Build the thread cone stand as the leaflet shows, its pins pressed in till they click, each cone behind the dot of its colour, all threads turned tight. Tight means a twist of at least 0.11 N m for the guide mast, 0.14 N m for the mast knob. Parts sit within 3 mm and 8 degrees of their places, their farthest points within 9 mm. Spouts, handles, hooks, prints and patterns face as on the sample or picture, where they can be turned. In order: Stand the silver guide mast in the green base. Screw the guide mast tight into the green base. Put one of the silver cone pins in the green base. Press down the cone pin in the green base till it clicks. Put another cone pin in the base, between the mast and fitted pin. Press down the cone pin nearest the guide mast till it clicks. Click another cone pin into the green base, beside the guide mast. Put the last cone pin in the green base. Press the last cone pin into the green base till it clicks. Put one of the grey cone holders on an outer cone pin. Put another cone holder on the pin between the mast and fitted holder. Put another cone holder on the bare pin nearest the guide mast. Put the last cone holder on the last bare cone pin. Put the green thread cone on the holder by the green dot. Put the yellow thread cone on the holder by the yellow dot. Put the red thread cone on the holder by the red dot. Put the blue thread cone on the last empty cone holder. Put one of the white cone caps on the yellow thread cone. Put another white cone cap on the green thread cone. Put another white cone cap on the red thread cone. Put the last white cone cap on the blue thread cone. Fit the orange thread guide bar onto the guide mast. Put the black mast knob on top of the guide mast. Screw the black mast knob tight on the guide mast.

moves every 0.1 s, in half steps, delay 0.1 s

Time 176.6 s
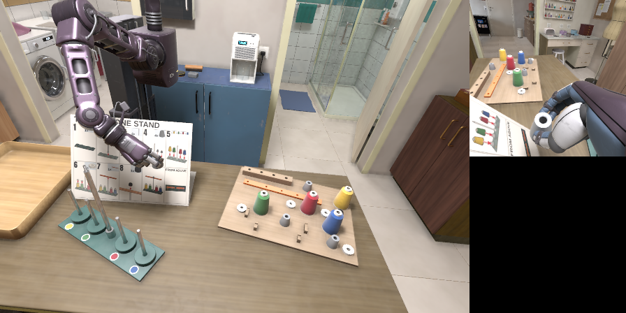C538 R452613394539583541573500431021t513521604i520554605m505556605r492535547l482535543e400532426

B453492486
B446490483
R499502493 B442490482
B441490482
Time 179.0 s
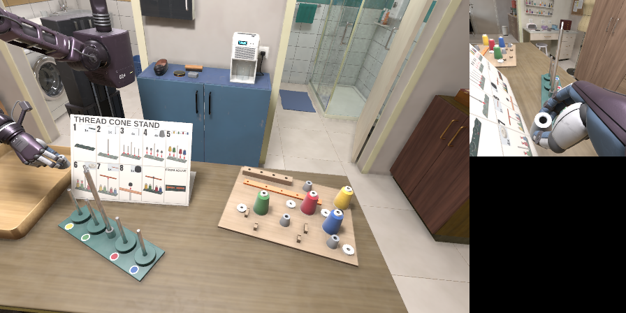C538 R381620394543583536564500423021t513521604i520554605m505556605r492535547l482535543e334538432

R502542493e494510527
R502522493e494492529
hold
hold
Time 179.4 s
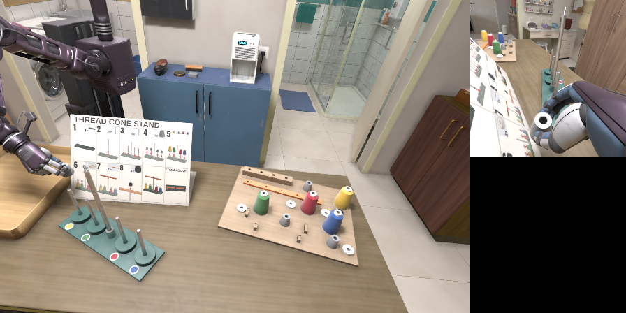C538 R381627394543583536564500423021t511521604i520554605m506556605r492536547l482535543e334546432

hold
Rt503517495
hold
R504498489
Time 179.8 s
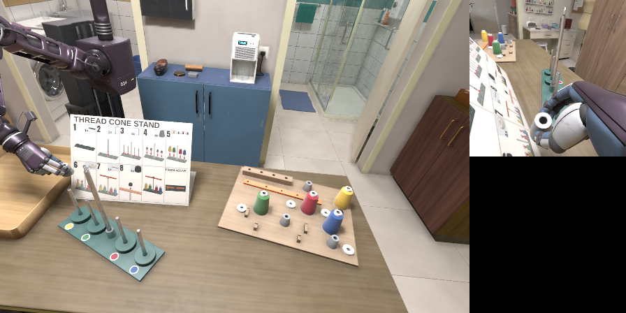C538 R381627394543583536564500423021t512521604i520554605m506556605r492536547l482535543e334546432

R510484481500504500500
R518472466499508501500
R532468445499512501500
R544474429499514501500
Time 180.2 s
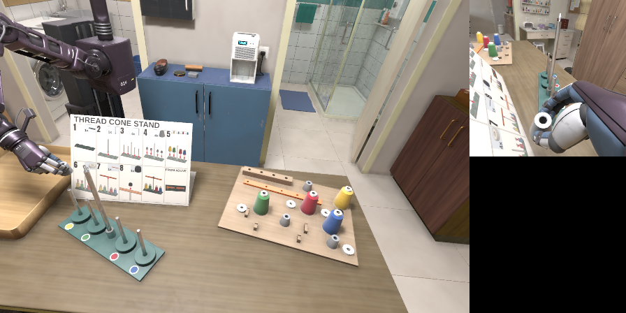C538 R383622391544583534561500421021t512521604i520554605m506556605r492536547l482535543e336544432

R550484421497514500500
R547494424497514500500
R538502437497514500500
R525506456497510500500
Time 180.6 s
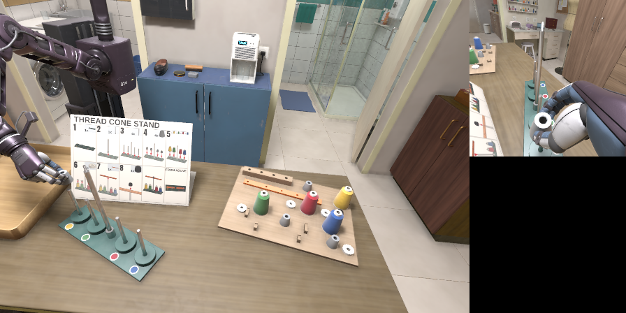C538 R392619377546584529554499416021t512521604i520554605m506556605r492536547l482535543e344546429

R514506474499506499500
R507504486
Rt503517495m499490496
hold
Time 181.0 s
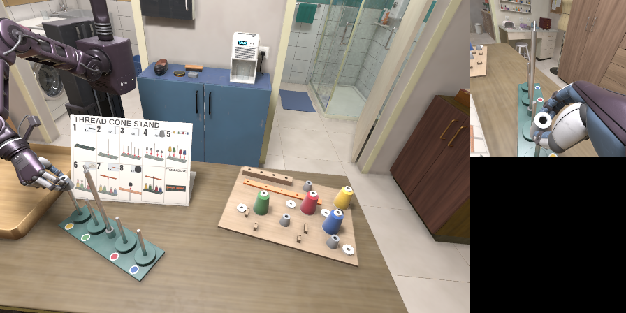C538 R394619373547584526550499414021t512521604i520554605m506556605r492536547l482535543e347548427

hold
hold
hold
R505502493
hold
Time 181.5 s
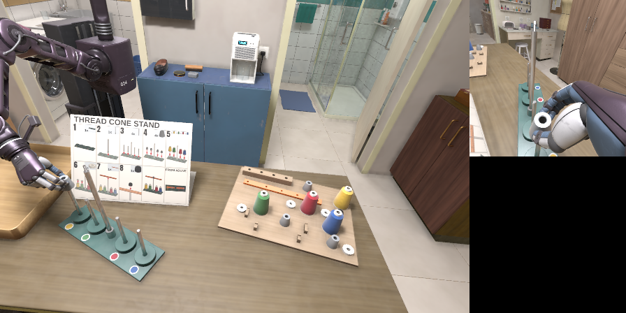C538 R394620373547584526550499414021t514521604i520554605m506556605r492536547l482535543e346548427

hold
hold
R502504490501500501500
R502508490500500503500
R503510492498500504500
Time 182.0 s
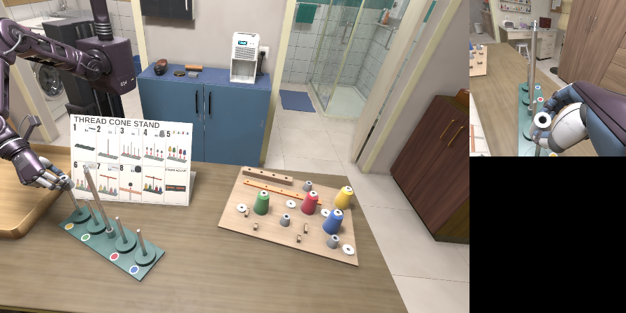C538 R394620373547584526550499413021t514521604i520554605m506556605r492536547l482535543e347548427

R503514492
R503514492500500503500
R503514492
R503514492
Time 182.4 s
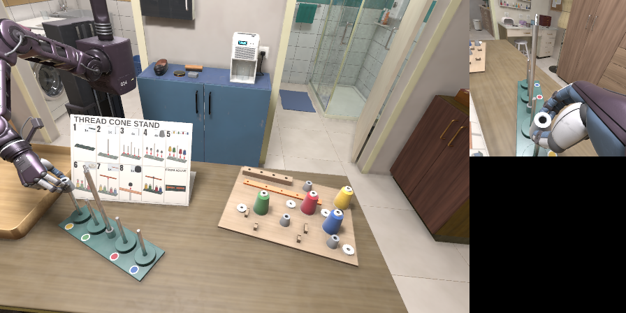C538 R394622373545586525550500413021t514521604i520554605m506556605r492536547l482535543e347549427

R503514492
R503512492
hold
hold
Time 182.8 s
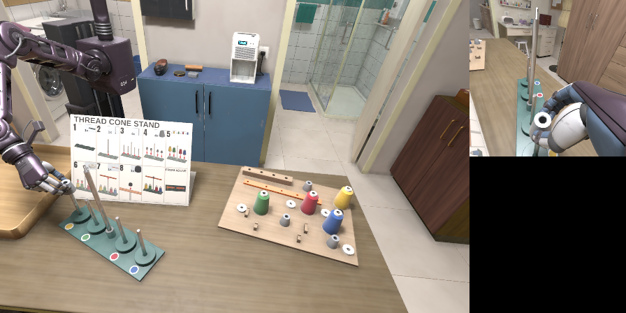C538 R394624373545586526550500413021t514521604i520554605m506556605r492536547l482535543e347550426

hold
R505528490
R505556490
R504574489
R505576488
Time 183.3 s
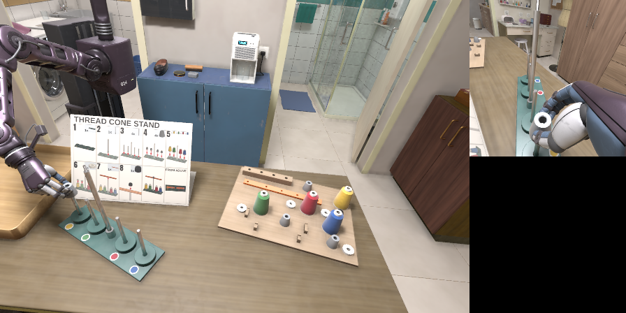C538 R394629373545586526550500413021t514521604i520554605m506556605r492536547l482535543e346553424

R506576489
R506572489
R506562489t500518495i499493499
R508550488
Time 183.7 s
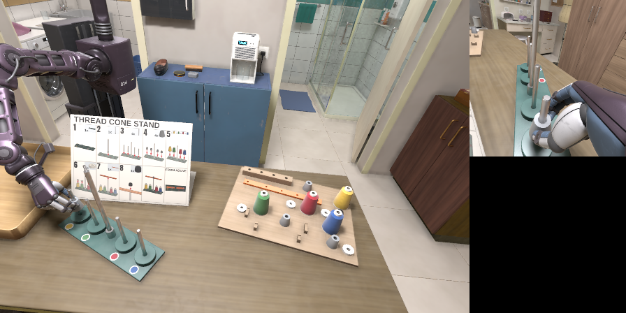C538 R394643373545586526550500413021t514521604i520554605m506555605r492536547l482535543e343565420

R506528489499500499500
R506512489
hold
hold
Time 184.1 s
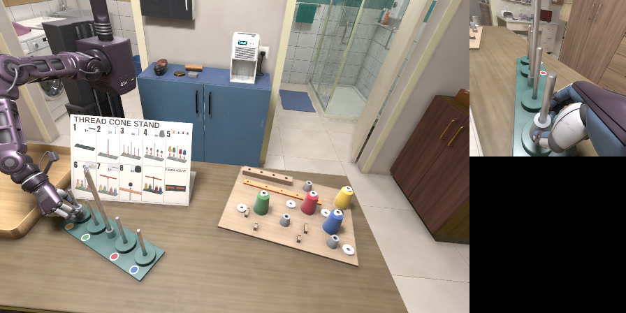C538 R394649373545586525550499413021t513521604i520554606m506555605r492536547l482535543e342570419

hold
Rt501514496i499494498m499493497
Rt500505499i500498499m500498499
Rt500499500i500501500m500501500
Rt500497500i500503500m500503500
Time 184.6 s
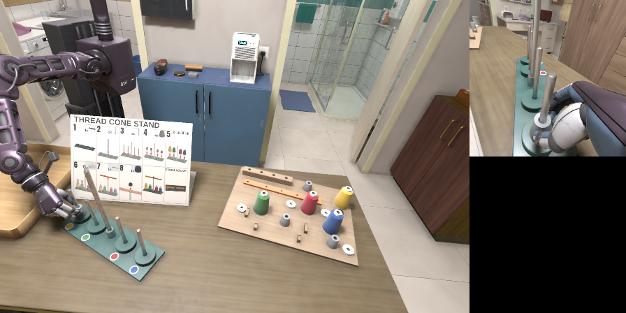C538 R394649373545586525550499413022t513521604i520555606m506556605r492536547l482535543e342570419

Rt500495500i500505500m500505500
Rt500493500i500509500m500507500r500500501l500499503
Rt500497500i500507500m500505500r500498505l500499502
Ri500503500r500499504l501498505
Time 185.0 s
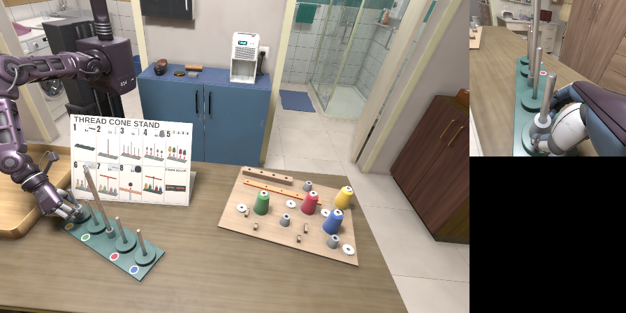C538 R394649373545586525550499413032t513516604i520560606m506561605r492536547l482535543e342570419

R507500486l500500503
R506476489r500500502l500500503
R506456489l500500501
R505464490r500500502l500500501
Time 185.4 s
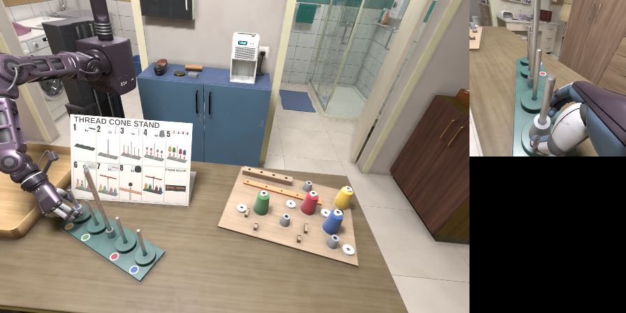C538 R394648373545586525550499413036t513515604i520564606m506564605r492535552l482534548e342568420

Rl500500501
Rr500500502
R505504488r500499502l501499502
Rl501499501
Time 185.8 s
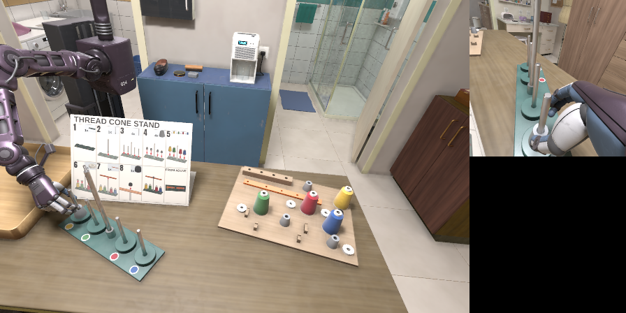C538 R394642373545586525550499413036t513515604i520564606m506564605r492535554l482534549e343564421

R509486492t500499500i500501500m499501500
R512460495501502499500
R520434501501504499500
R531420510501506499500
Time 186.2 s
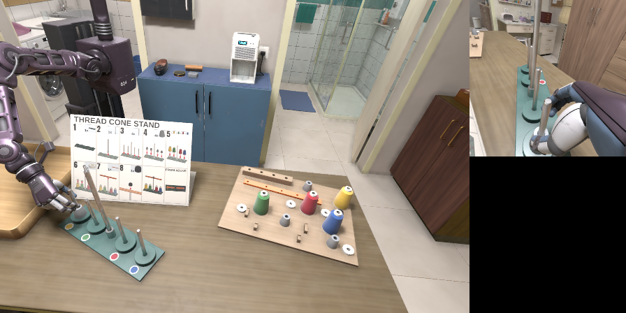C538 R395639374545585525550499413037t513514604i520564606m505564605r492534555l482533550e344561422

R544420517501508499500
R554424522503510497500
R564434527503510497500
R573442529501510499500
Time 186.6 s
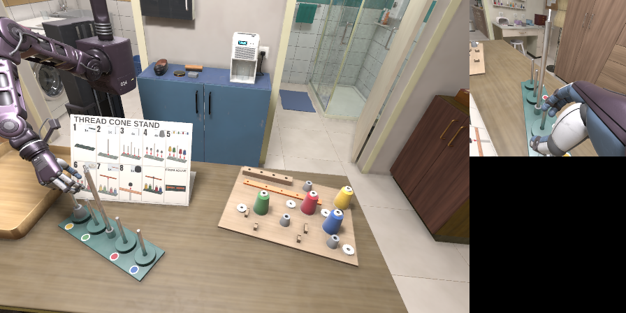C538 R403622378548585523544500410038t513514604i520564606m505565605r492534555l482533550e348546428

R578456525501510499500
R577470517503510497500
R560484508503508497500
R533494501
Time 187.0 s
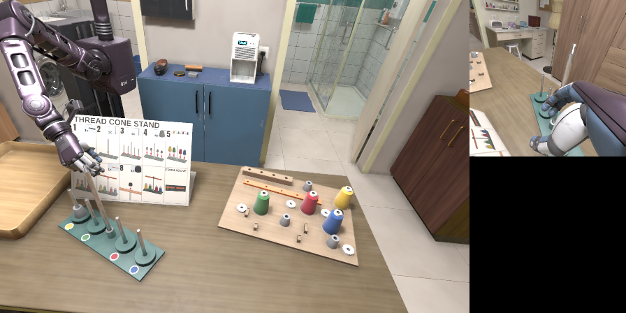C538 R417612385550584521538500407038t513514604i520564606m505565605r492534555l482533550e354538433

R510500494
hold
hold
B501500500
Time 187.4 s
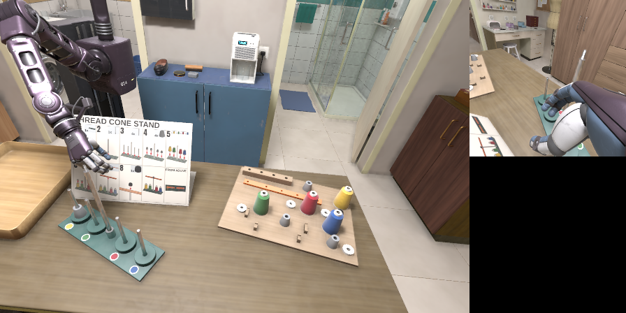C538 R421611385551584520536501407038t513514604i520564606m505565605r492534555l482533550e356537433

B508501503
R503502492500502500500 B520504508
B534507513
B547510517
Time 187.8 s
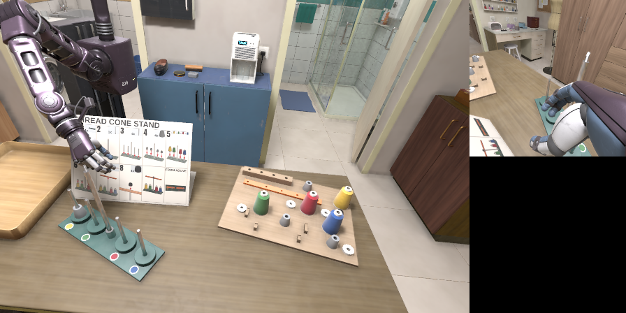C538 R425611386551584520537500407038t513514604i520564606m505565605r492534555l482533550e361537433

B555511519
B558512521
B558513522
B554512520
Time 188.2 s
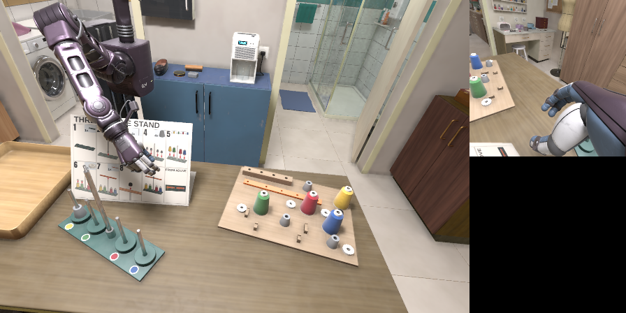C538 R458612387549584523542500409038t513514604i520564606m505565605r492534555l482533550e389538430

B547510517
B536507513
B523504509
B511502504
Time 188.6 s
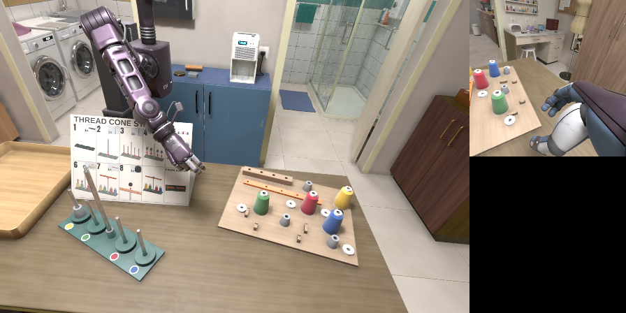C538 R487612391548584525546501411038t513514604i520564606m505565605r492534555l482533550e415537430

B510501503
B520501507
B535502513
R519506491 B548504517
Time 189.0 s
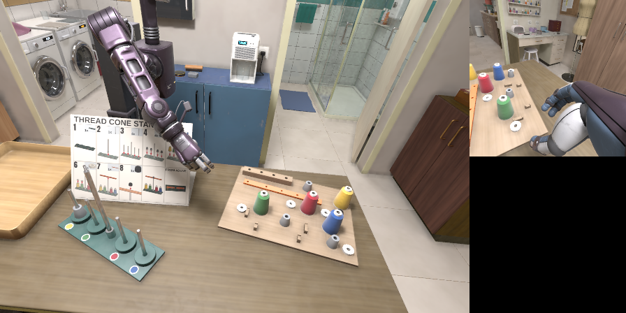C538 R492611392548584526548500412038t513514604i520564606m505565605r492534555l482533550e423537430

B556505519
B559505521
B559504521
B554504519
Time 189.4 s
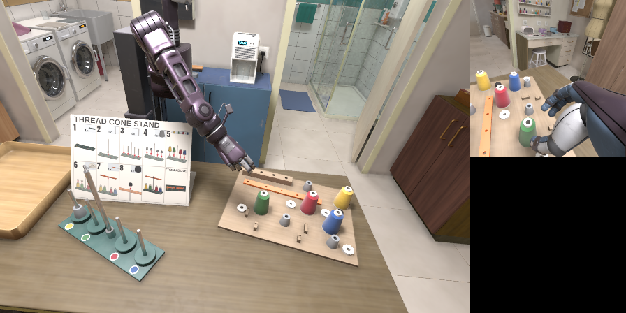C538 R525612395546584529553500415038t513514604i520564606m505565605r492534555l482533550e451537429

B545504516
B533503512
B520501507
hold
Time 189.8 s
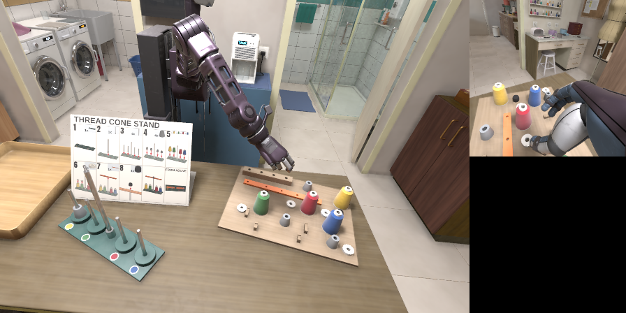C538 R552612399544584531557501418038t513514604i520564606m505565605r492534555l482533550e476537429

hold
hold
hold
hold
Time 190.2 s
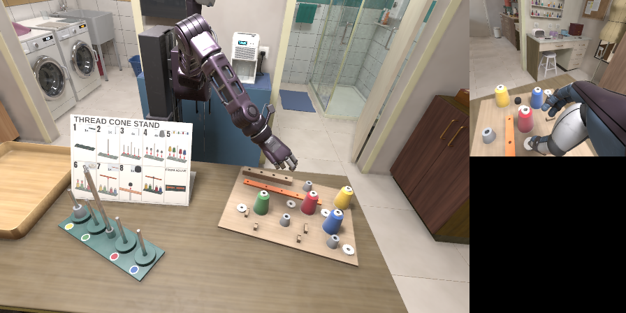C538 R552611399545584531557500418038t513514604i520564606m505565605r492534555l482533550e478537429

hold
hold
hold
R505516482
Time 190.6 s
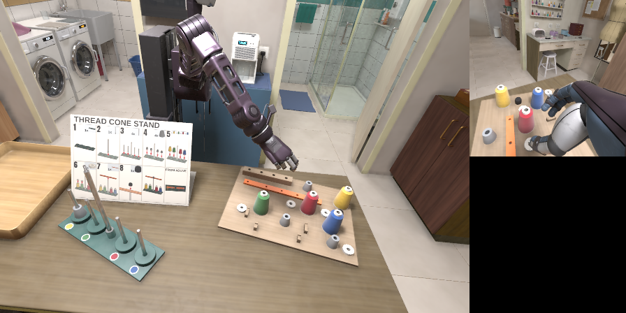C538 R553611399545584531557500418038t513514604i520564606m505565605r492534555l482533550e478537429

R509532468499500501500
R513554451
R515570441499502501500
R515582436499504501500
